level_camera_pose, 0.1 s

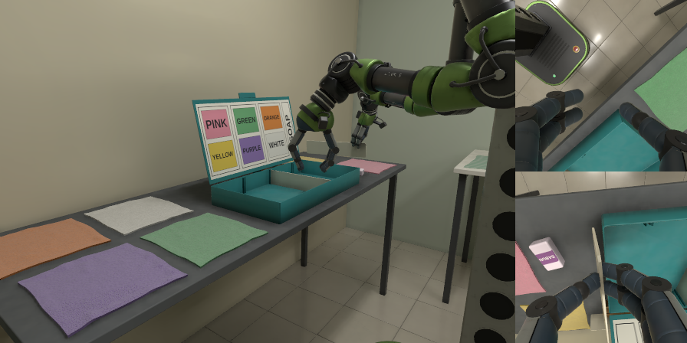R 420 230 1455, -24 95 19, -62 0 -78, 0, tips 0 -7 144, 12 6 146, -12 7 146. L 137 188 854, -3 100 1, -100 -3 1, 40, tips 0 29 146, 12 -28 146, -12 -28 146. Base. Camera 399, 0 23 97, 100 0 0
R605558614476595519438500422000t500500500i500500500m500500500 L534547464497600501400497501040t500500500i500500500m500500500 B500500500

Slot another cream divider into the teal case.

Rt500525485i500478487m500475485 L534547464498600502400498501040 B501550500
